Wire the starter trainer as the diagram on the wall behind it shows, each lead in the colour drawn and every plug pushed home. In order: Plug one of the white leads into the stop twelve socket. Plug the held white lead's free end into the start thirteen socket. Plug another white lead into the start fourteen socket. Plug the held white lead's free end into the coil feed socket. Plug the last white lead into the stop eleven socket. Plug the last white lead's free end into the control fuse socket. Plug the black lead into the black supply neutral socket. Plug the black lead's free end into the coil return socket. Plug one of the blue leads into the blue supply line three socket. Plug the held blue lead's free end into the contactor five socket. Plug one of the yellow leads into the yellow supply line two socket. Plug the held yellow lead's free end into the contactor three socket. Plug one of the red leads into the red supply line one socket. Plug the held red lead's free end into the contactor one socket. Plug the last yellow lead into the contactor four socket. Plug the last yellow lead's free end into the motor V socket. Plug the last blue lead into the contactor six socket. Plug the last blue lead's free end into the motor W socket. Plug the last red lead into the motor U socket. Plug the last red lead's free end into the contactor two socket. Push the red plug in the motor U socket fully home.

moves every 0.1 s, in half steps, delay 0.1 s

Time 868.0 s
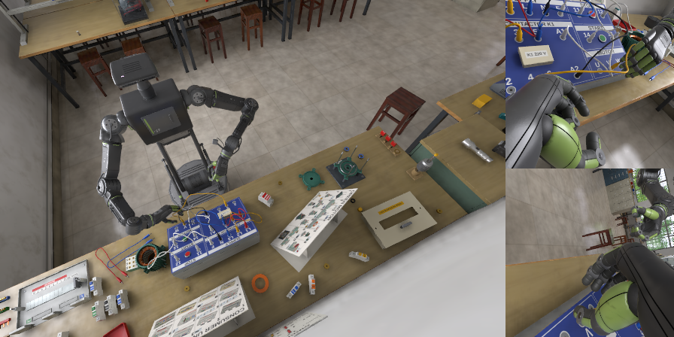C560 R385789350551586494537484591028t515525624i521568625m504568625r487568622l473570610e301758380 L429774400424564489483497598012t517472606i517434608m506457574r490460566l479461559e486750502

R470458546
R463448548
R459444545502498499500
R473462530
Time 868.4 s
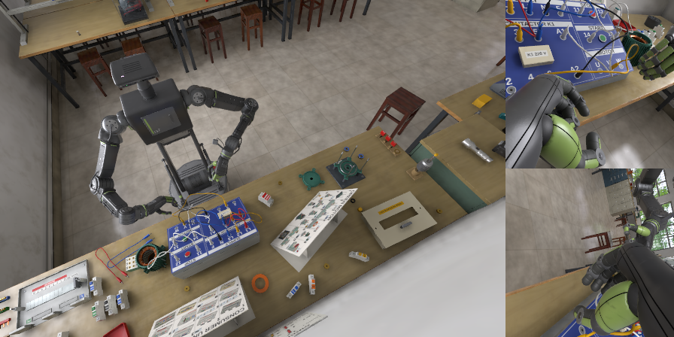C560 R379779359551586494537484591028t515525624i521568625m504568625r487568622l473570610e290757382 L429774400424564489483497598012t517472606i517434608m506457574r490460566l479461559e486750502

hold
hold
hold
hold
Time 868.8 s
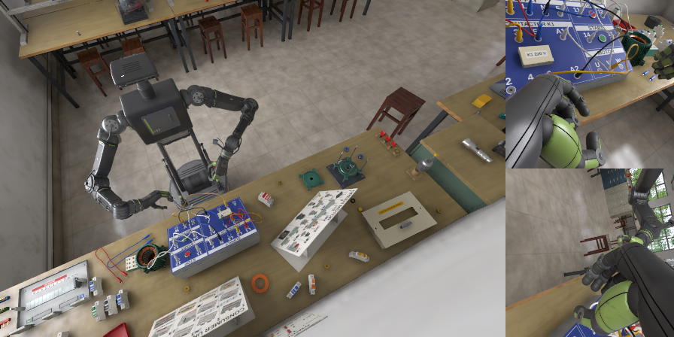C560 R376776362552586495537483591028t515525624i521568625m504568625r487568622l473570610e289756383 L429774400424564489483497598012t517472606i517434608m506457574r490460566l479461559e486750502

hold
R497454508498512488500t500503499r500499500l500499500 L517470483505494485500t500499499i500502499
R497410514493524475500t501508498i500497499m500498499 L538442460512484470500t501495498i501505498m500500499r500499498l500500499
R500394517491528471500t500503499i500499500m500499500e449484517 L549426449514480463500t500498499i500502499m500499500r499500500l501500500
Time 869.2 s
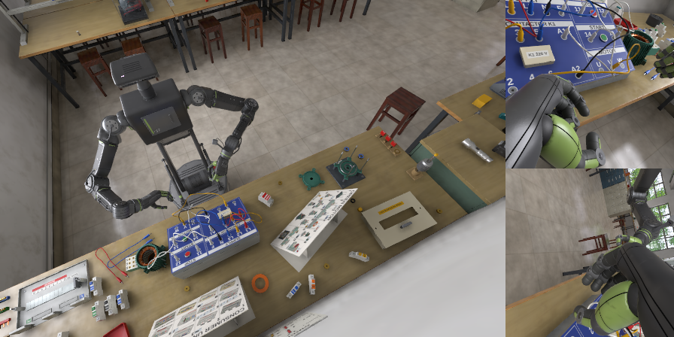C560 R377770362556582491541482589026t515527624i521568625m504568625r487568622l473570610e284756384 L432770397429570488479495598011t517472606i518435607m506457574r490460566l479461559e487748496

R509396518492524473500t501507499i500497500m500498500 L547428450516480462500t501495499i501505499m500500498r500500498l500500498
R521398516491520478500t501511497i500495499m500497499 L549430449516478462500t500501501i500498501m500500501r500500501l500500501
R532400516491514482500t501513497i500493499m500496499 L549432449516478462500t500502501
R546404515491508493500t499492502i500502501m500501501 L549432449513480461500
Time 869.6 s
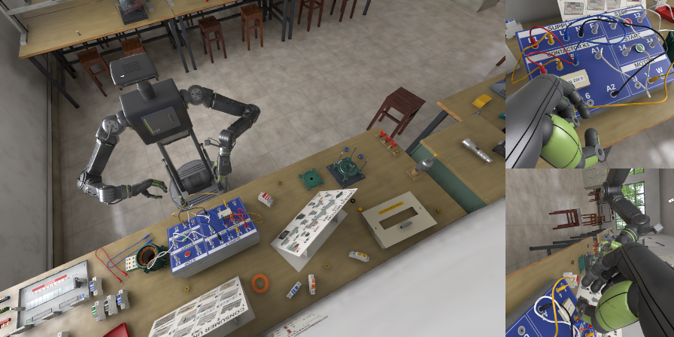C560 R380748364566570475553480583012t516537622i521563624m504565624r487567622l473569610e281752384 L444755386453587487462492592006t518468605i518437607m506457573r490460565l478461559e489742476

R559410514491502504500m500503501 L549430449513480461500
R571420514492496514500 L549430449516480462500
R581428510491490523500 L549432449516480462500
R589434509492486529500 L549432447516480462500
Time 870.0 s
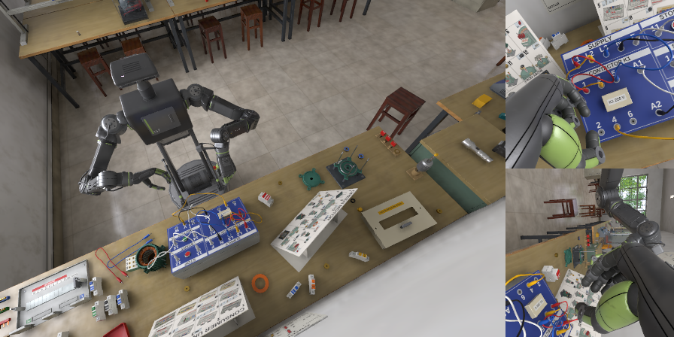C560 R394730366563572470554488584024t515528624i521566626m504567625r487567622l473569610e301740371 L456741375480598493446495584010t517471606i518435607m506457574r490460566l478461560e485729456

R587444510492486531500 L544436453513480465500
R555466509495490521500 L526460473508488476500
R517486506 L508486493
hold
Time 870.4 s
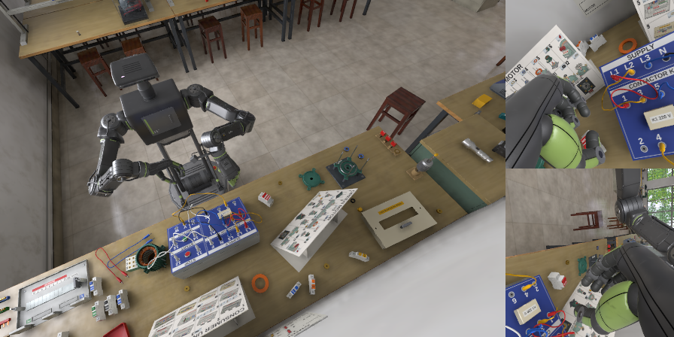C560 R408721368551581472547501588025t515527624i521566626m504567625r487567622l473569610e319727366 L464731368500600501437500577010t517471606i518435607m506457574r490460566l478461560e481719446

hold
hold
hold
R502498499 L502500499
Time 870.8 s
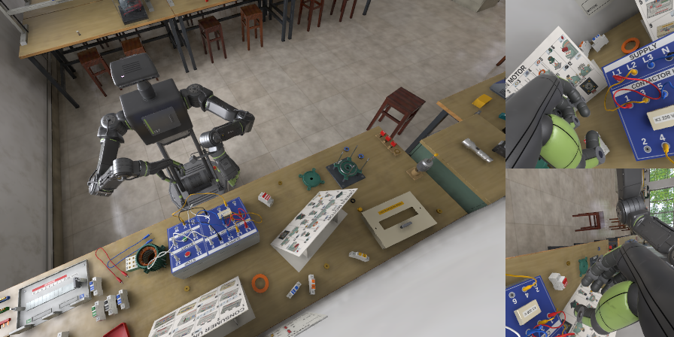C560 R408721368552581472547500588025t515527624i521566626m504567625r487567622l473569610e319727366 L464731368500600500437500577010t517471606i518435607m506457574r490460566l478461560e481719446

R501498497 L502500499
hold
hold
R497498503
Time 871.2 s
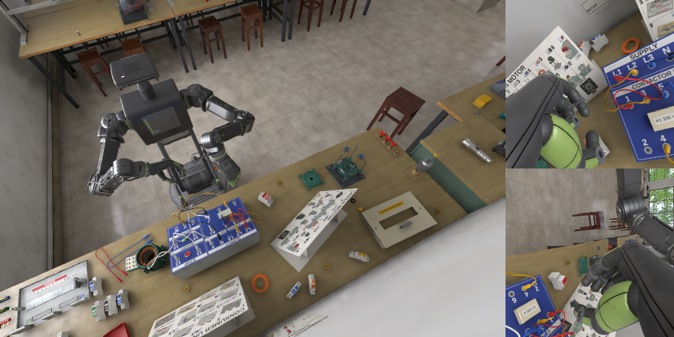C560 R408721367552581472547500588025t515527624i521566626m504567625r487567622l473569610e319727366 L464731367500600500437500578010t517471606i518435607m506457574r490460566l478461560e481719446

hold
B500498500
B499493500
L496498501 B498485500
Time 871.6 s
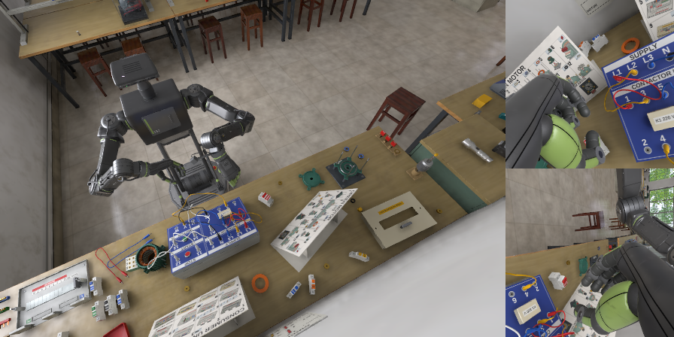C560 R408721367552581472547500588025t515527624i521566626m504567625r487567622l473569610e318727365 L464731367500600500437500578010t517471606i518435607m506457574r490460566l478461560e480719446

B496477500
L489496500 B495469499
B494462499
B494456499
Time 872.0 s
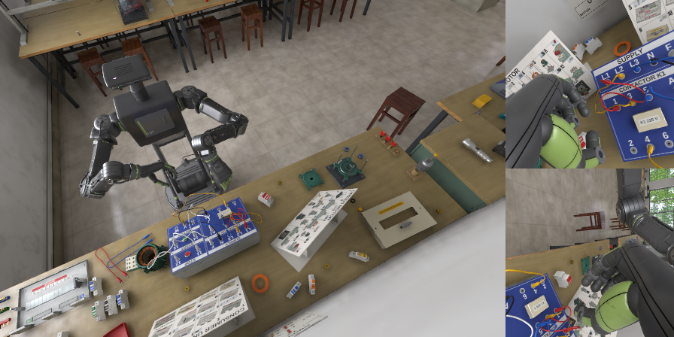C560 R395721363552581472547500588025t515527624i521566626m504567625r487567622l473569610e305727362 L451731363500600500437500578010t517471606i518435607m506457574r490460566l478461560e467719442

B493450500
B492445500
B491441499
B490437499
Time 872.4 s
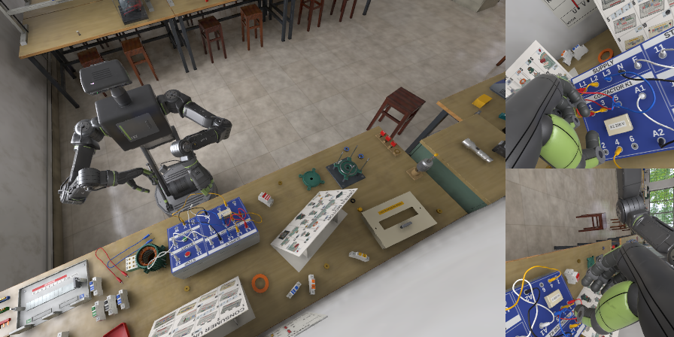C560 R372721356552581472547500588025t515527624i521566626m504567625r487567622l473569610e283727355 L429731356500600500437500578010t517471606i518435607m506457574r490460566l478461560e445719435

B490435499
R496498501 B490433499
B490433499
B490433499
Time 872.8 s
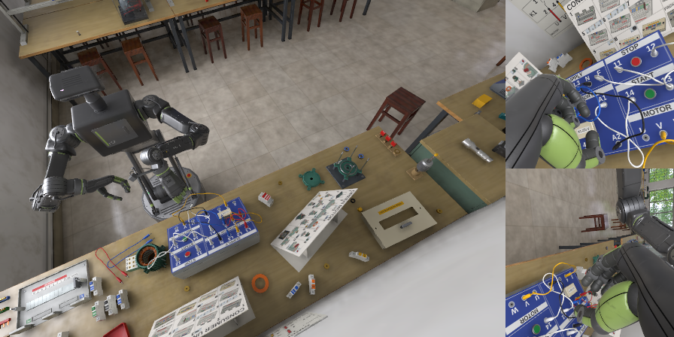C560 R344721348552581472548500588025t515527624i521566626m504567625r487567622l473569610e255727346 L401731347500600500437500578010t517471606i518435607m506457574r490460566l478461560e418719426

B490435499
B490437499
B491440500
B492444500
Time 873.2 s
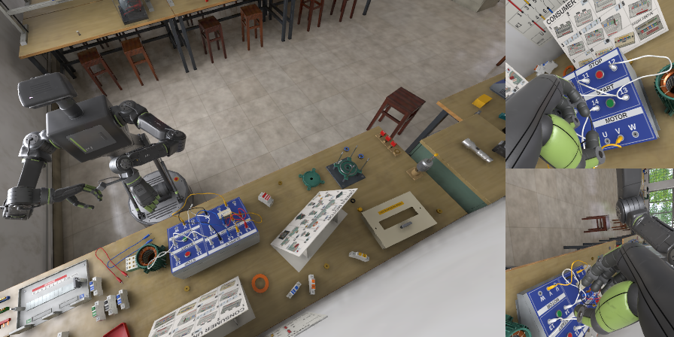C560 R317721339552581472548500588025t515527624i521566626m504567625r487567622l473569610e228727339 L374731339500600500437500578010t517471606i518435607m506457574r490460566l478461560e391719418

B492449499
B493455499
B494462500
B496469500
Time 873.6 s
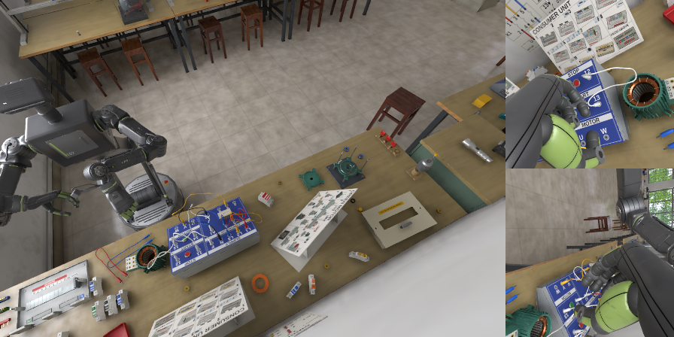C560 R297721333552581472548500588025t515527624i521566626m504567625r487567622l473569610e209727333 L354731333501600500438500578010t517471606i518435607m506457574r490460566l478461560e372719412

B497476499
B498484499
B498492500
hold
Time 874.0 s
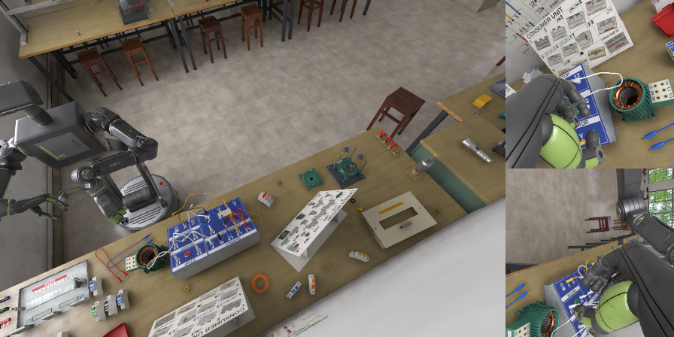C560 R290721331552581472548500588025t515527624i521566626m504567625r487567622l473569610e202727331 L347731331501600500438500578010t517471606i518435607m506457574r490460566l478461560e364719410

hold
hold
hold
hold
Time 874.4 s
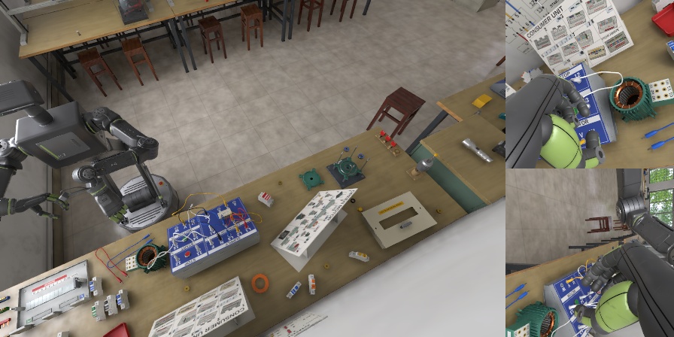C560 R291721332551581471548500588025t515527624i521566626m504567625r487567622l473569610e202727331 L348731331500600500438500578010t517471606i518435607m506457574r490460566l478461560e364719410

hold
hold
hold
L499506503
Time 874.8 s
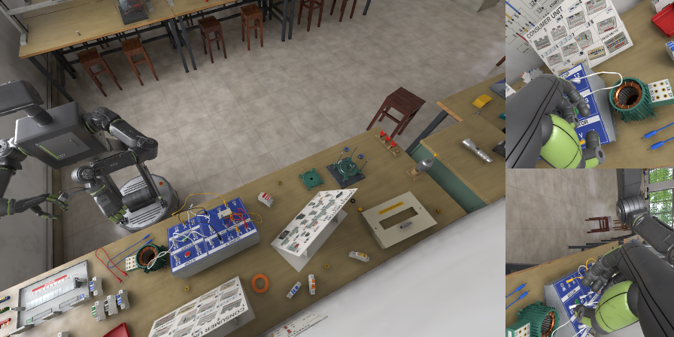C560 R291721332551581471548500588025t515527624i521566626m504567625r487567622l473569610e202727331 L347731331500600500438500578010t517471606i518435607m506457574r490460566l478461560e364719410

L502552506
L505602507
L505626509
L504628509500502500500
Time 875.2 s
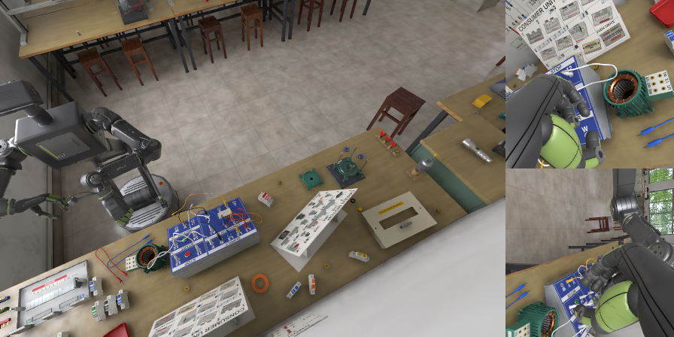C560 R291721331551581472548500588025t515527624i521566626m504567625r487567622l473569610e202727331 L348749332501600500438500578010t517471606i518435607m506457574r490460566l478461560e366730415

L504628509e505558536
L501626508499502503500e502552533
L500626506e496552529
L500626504
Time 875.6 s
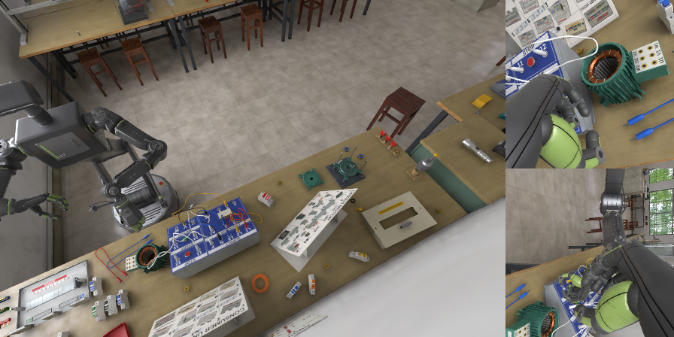C560 R291721332551581471548500588025t515527624i521566626m504567625r487567622l473569610e202727331 L349777333500600500439500579010t517471606i518435607m506457574r490460566l478461560e366742422

L501626504
L499618503
L497572503
L497524503
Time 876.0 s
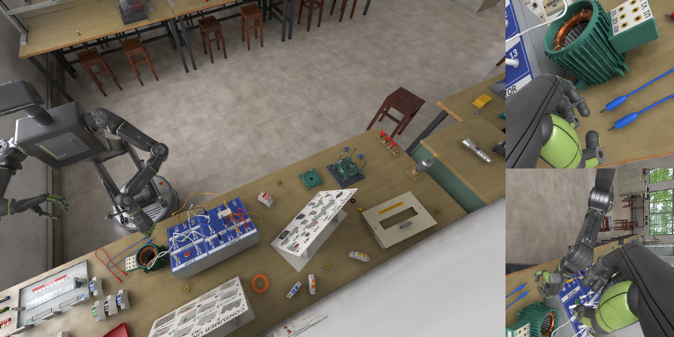C560 R291721331551581472548500588025t515527624i521566626m504567625r487567622l473569610e202727331 L349801333500600500439500579010t517471606i518435607m506457574r490460566l478461560e363751425

hold
L499496503500502500500
hold
L500496500
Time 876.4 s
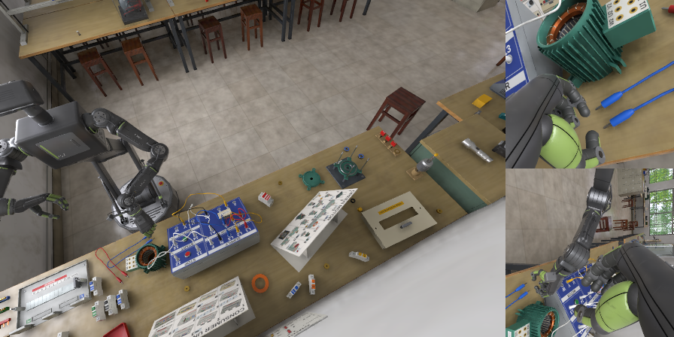C560 R291721332551581471548500588025t515527624i521566626m504567625r487567622l473569610e202727331 L349801334500600500439500580010t517471606i518435607m506457574r490460566l478461560e363751426

hold
hold
R497498503 L498496501
L496494501
R497498503
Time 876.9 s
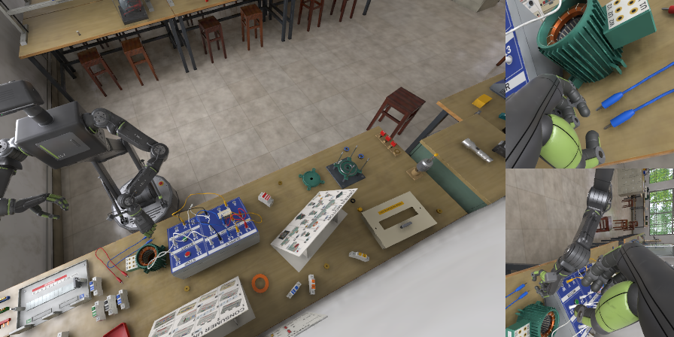C560 R291721332551581471548500588025t515527624i521566626m504567625r487567622l473569610e202727331 L349801333500600500439500580010t517471606i518435607m506457574r490460566l478461560e363751425

hold
hold
L486522486
L475546473
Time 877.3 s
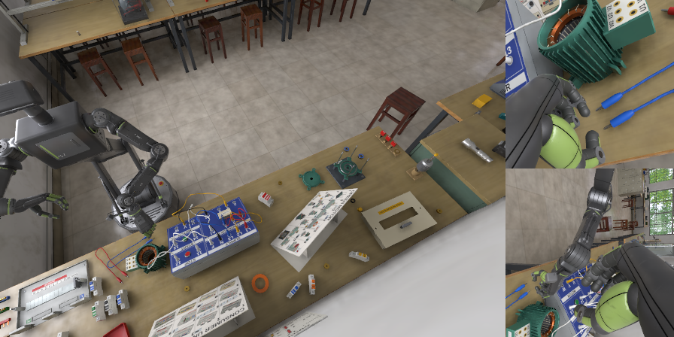C560 R291721332551581471548500588025t515527624i521566626m504567625r487567622l473569610e202728331 L348802332500600500439500579010t517471606i518435607m506457574r490460566l478461560e362752424

L476546481e476516477
L487528499
L491516510
L491512516
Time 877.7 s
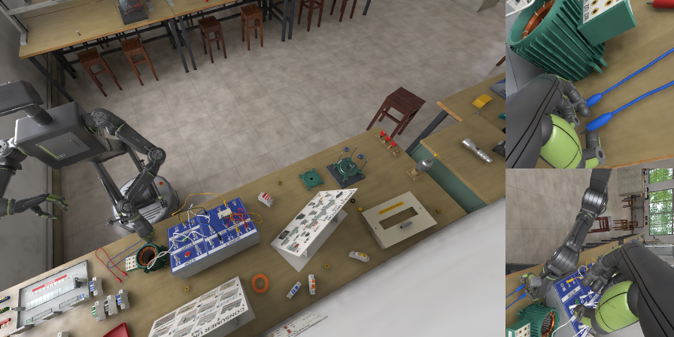C560 R291721332551581472548500588025t515527624i521566626m504567625r487567622l473569610e201727331 L345810330500600500439500580010t517471606i518435607m506457574r490460566l478461560e359755422

L491514516
L490516514
L493510509
L496506506
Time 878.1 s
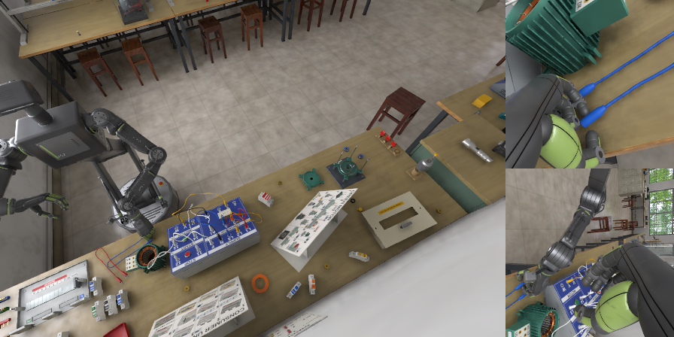C560 R291721332551581471548500588025t515527624i521566626m504567625r487567622l473569610e201727331 L343812332500600499439500579009t517470606i518435607m506457574r490460566l478461560e359756424

Li499500501
Lt500498500i500502500m500500499r500500499l500500499
Lt500495499i500504499m500500497r500500497l501500497
Lt501494498i501505498
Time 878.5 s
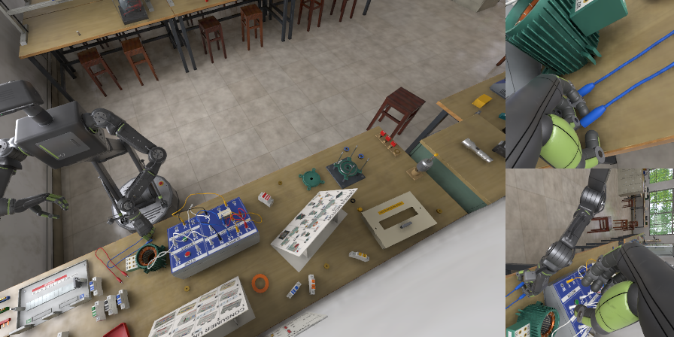C560 R291721332551581471548500588025t515527624i521566626m504567625r487567622l473569610e202727331 L343812332500600500439500579007t517469605i518436606m506457573r490460565l479461559e359757424

Li501504499m500500497r500500497
Li500503500m500500497r500500497l501500498
Lt500498500m500500497l501500498
Lt500498500i500502501m500500497r500500497l500500498
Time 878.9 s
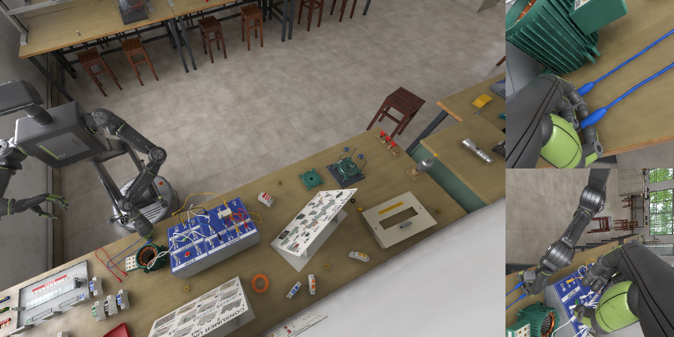C560 R291721332551581472548500588025t515527624i521566626m504567625r487567622l473569610e202727331 L343812332500600500439500579001t518464604i518440605m506457569r490460561l479461556e359757424

Lt500497500i500503501m500500497r500500497l500500498
L500500504t500496499i500505499m500500497l500500498
L500488504t501494498i501507498m500500497r500499498l500499498
L505472507500500500500t501493497i501507497m500499498l500499498
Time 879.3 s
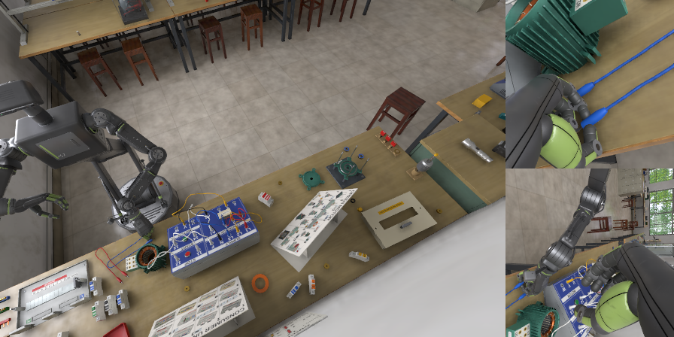C560 R291721332551581472548500588025t515527624i521566626m504567625r487567622l473569610e202727331 L343812333500600500439500579000t518463605i519441606m507457565r491460558l479460553e359756424

L512454510t501491496i501508497m500499498r499499498
L519448516498500501500r499499499l500499499
L522438519496498501500m500499499r499499499l500499499
L522424519493496505500i502509496r500499499
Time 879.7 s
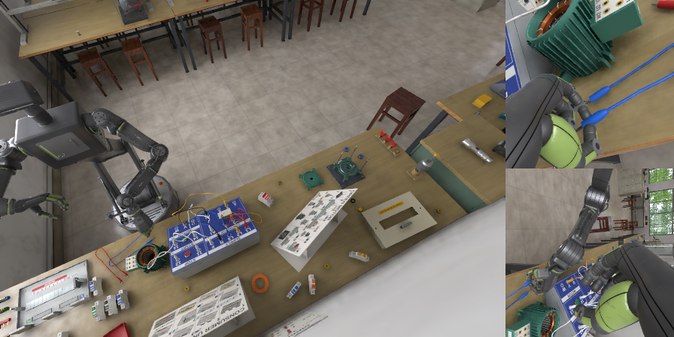C560 R291721332551581471548500588025t515527624i521566626m504567625r487567622l473569610e201727331 L347801336499600498439501579000t518462605i518441607m507456563r490459557l478459551e363752427

L520402518486492508500t501491496r500498499e531462527
L512384515481488512500e531460525
L503368507479486512500e524462512
L494364502479488512500e515464501
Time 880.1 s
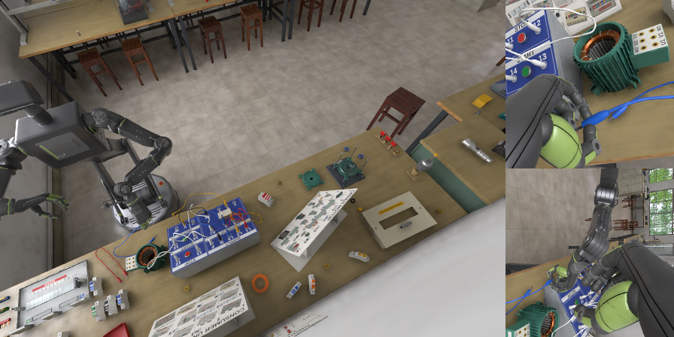C560 R291721332551581471548500588025t515527624i521566626m504567625r487567622l473569610e202728331 L350778338493599485432507573000t517462605i519442607m506455563r490457556l478459551e370745433

L490360497480490514500e512462491
L488362496480490514500e509462484
L485362495480490514500e503464475
L483362494478490515500e499462468
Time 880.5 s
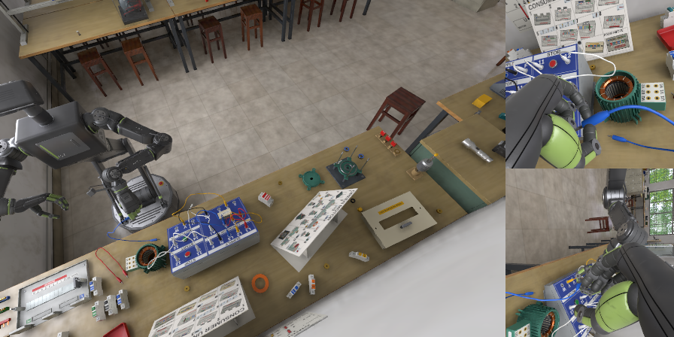C560 R291721332551581471548500588025t515527624i521566626m504567625r487567622l473569610e202728331 L347748336485594468426511566000t517462605i519442607m506455563r490457556l478459551e372737430

L478362493476490516500e498460467
L476364494477490517500e494460462
L474364495477492517500e491456460
L472364494475492520500
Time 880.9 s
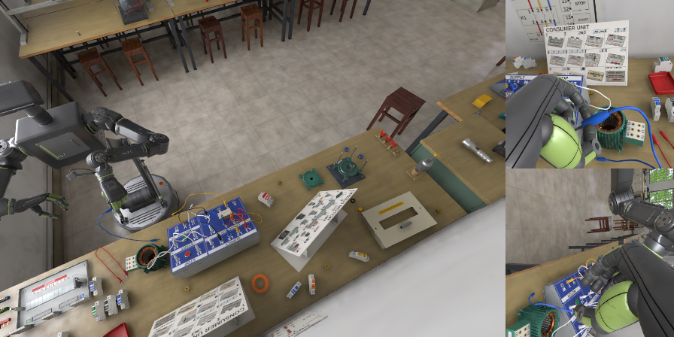C560 R291721332551581471548500588025t515527624i521566626m504567625r487567622l473569610e202727331 L342719334477584451420512559000t517462605i519442607m506455563r490457556l478459551e371727422

L470366494472492521500
L467368498470492522500
L463370499469494525500
L455372500468496527500e476454460
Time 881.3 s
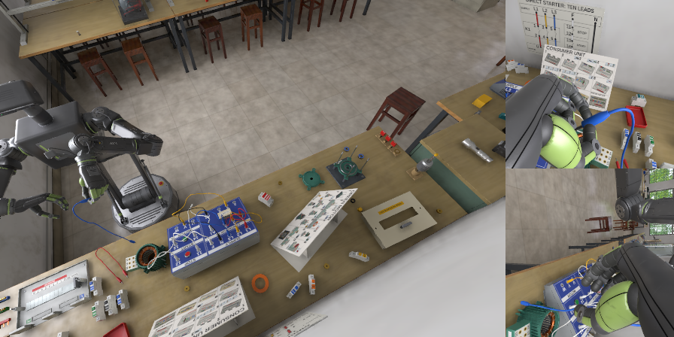C560 R291721332551581471548500588025t515527624i521566626m504567625r487567622l473569610e201727331 L336693333469569435416511553000t517462605i519442607m506455563r490457556l478459551e368720415

L444380500466498530500e472458459
L434386500463498533500e467464457
L419398496462500536500e457476450
L415414496463504533500
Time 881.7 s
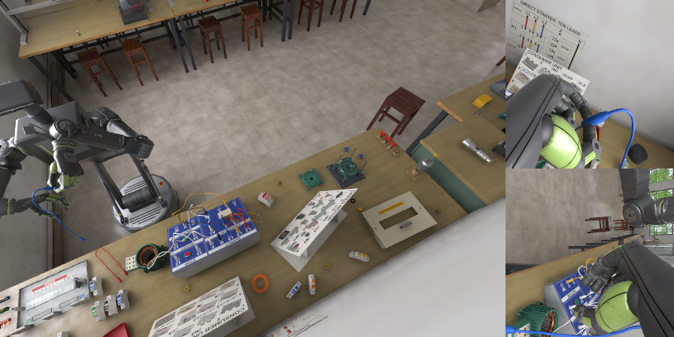C560 R291721332551581471548500588025t515527624i521566626m504567625r487567622l473569610e201727331 L321665331456538419413503549000t517462605i519442607m506455563r490457556l478459551e359710403

L442446499476504522500
hold
Lt503491496i501509495
hold
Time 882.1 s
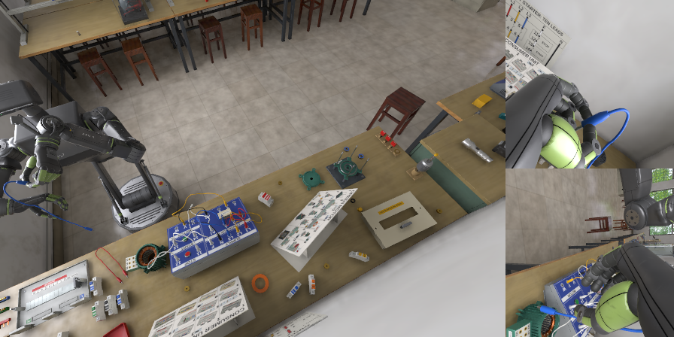C560 R290721332552581472548500588025t515527624i521566626m504567625r487567622l473569610e201727331 L313657330451525416413500550000t517462605i519442607m506455563r490457556l478459551e355709399

hold
L497498503
hold
hold
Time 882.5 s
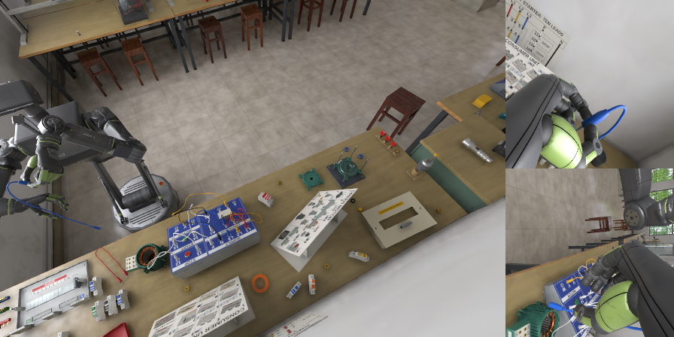C560 R291721332551581472548500588025t515527624i521566626m504567625r487567622l473569610e201727331 L314658330451525416413500550000t518462605i519442607m506455563r490457556l478459551e355709399

hold
hold
hold
hold
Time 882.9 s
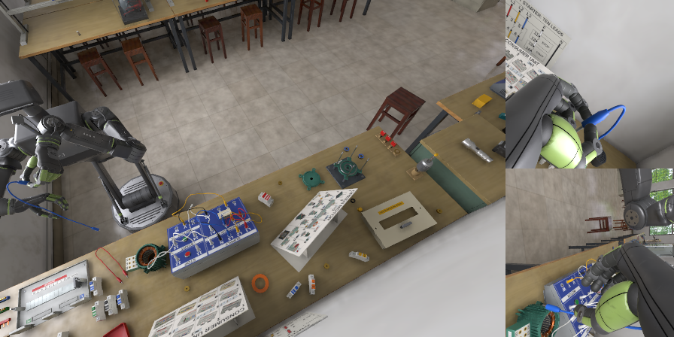C560 R291721332551581471548500588025t515527624i521566626m504567625r487567622l473569610e201727331 L314658330451525416413500550000t518462605i519442607m506455563r490457556l478459551e355709399

hold
hold
hold
hold
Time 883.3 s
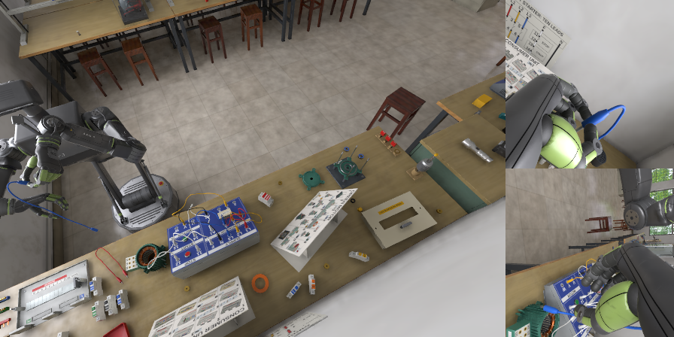C560 R291721332552581471548500588025t515527624i521566626m504567625r487567622l473569610e201727331 L314658330451525416413500550000t518462605i519442607m506455563r490457556l478459551e355709399

hold
B500504500
B501511500
L504498505 B502520500
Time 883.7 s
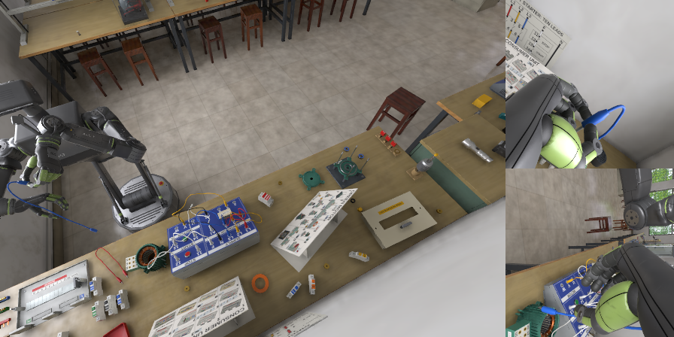C560 R291721332552581472548500588025t515527624i521566626m504567625r487567622l473569610e203727332 L314658331451525416413500550000t518462605i519442607m506455563r490457556l478459551e357709400

B503529500
B504538500
L507498506498500501500 B505545501
B505551501
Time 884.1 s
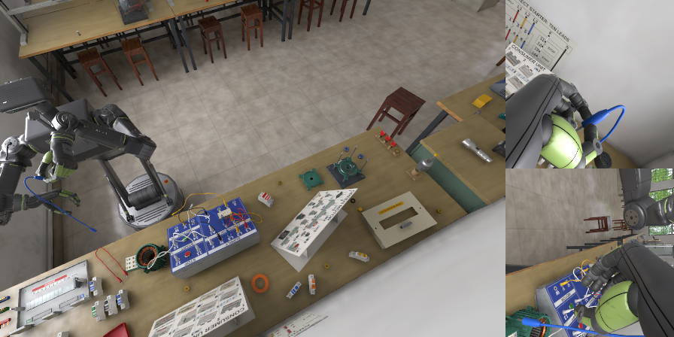C560 R307721337552581472548500588025t515527624i521566626m504567625r487567622l473569610e218727337 L330658336452524416413500550000t518462605i519442607m506455563r490457556l478459551e372709405

B505556500
B506560500
B506562501
B506564501
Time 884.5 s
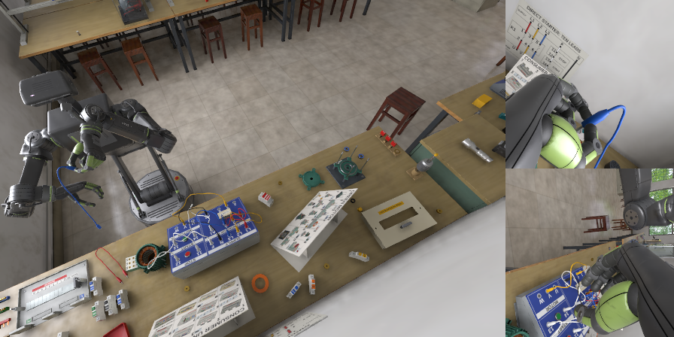C560 R331721346552581472548500588025t515527624i521566626m504567625r487567622l473569610e242727345 L354658345452524416413500550000t518462605i519442607m506455563r490457556l478459551e396709414

B507565500
B507565500
B506562501
L499498503 B506559501
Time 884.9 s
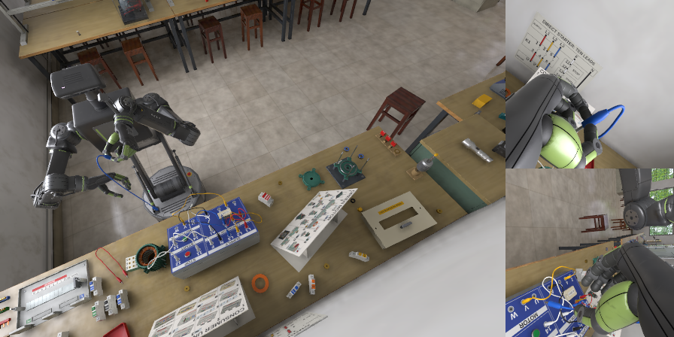C560 R354721354552581472548500588025t515527624i521566626m504567625r487567622l473569610e262727352 L377658353452524416413500550000t518462605i519442607m506455563r490457556l478459551e415709421

B506554501
B505549500
B504542500
B503535500
